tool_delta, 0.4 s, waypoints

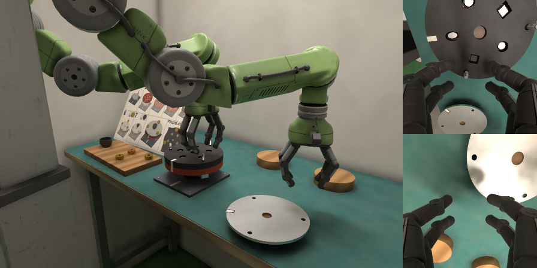R 238 309 611, 0 100 0, -98 0 18, 49, tips 18 -33 147, 18 33 146, -18 33 146, -18 -33 146. L -2 276 766, 0 100 1, 78 0 63, 49, tips 18 33 147, 18 -33 147, -18 -33 147, -18 33 147. Base. Camera 406, -1 30 95, 100 2 0

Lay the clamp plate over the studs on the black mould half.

R566504506500499466501t500500500i500500500m500500500r500500500 L383496540500499514501t500500500i500500500m500500500r500500500 B500500500
